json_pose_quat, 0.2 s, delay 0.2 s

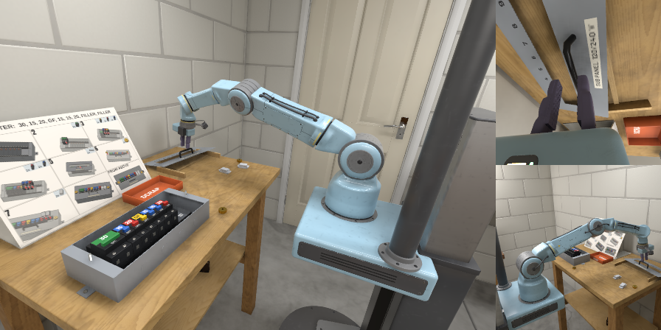R 774 -129 979, 11 -3 -99, -98 16 -11, 22. Camera 104 747 1325, 35 -86 -37, -91 -40 6
{"arm": {"position": [0.774, -0.129, 0.979], "rotation": [0.032, -0.647, 0.760, -0.048], "gripper": 0.022}}

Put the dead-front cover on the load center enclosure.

{"arm": {"position": [0.778, -0.130, 0.952], "rotation": [0.032, -0.647, 0.760, -0.049]}}
